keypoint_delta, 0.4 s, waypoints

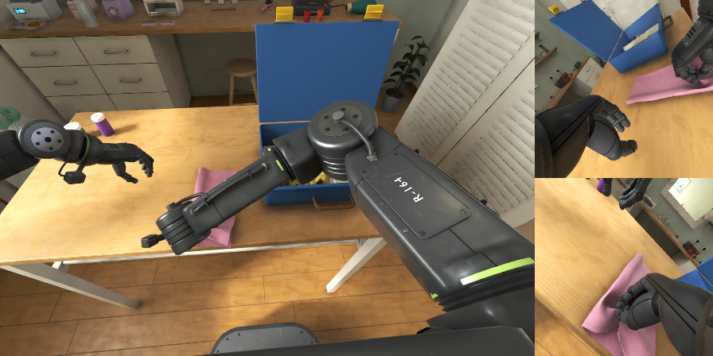R -162 525 254, 1 100 -4, -14 4 99, 0, tips 12 36 103, 18 48 105, 4 47 105, -10 43 102, -23 45 92. L -319 441 353, 0 100 0, -73 0 -68, 22, tips 12 -22 104, 18 -56 105, 4 -57 106, -10 -57 102, -23 -59 92. Base. Camera 540, 0 79 62, 100 0 0

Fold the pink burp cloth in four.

R500502493503499481498500518t501487501i500507500m500507500r500511500l500511500 L500500500497500497503500503t500500500i500500500m500500500r500500500l500500500 B500500500
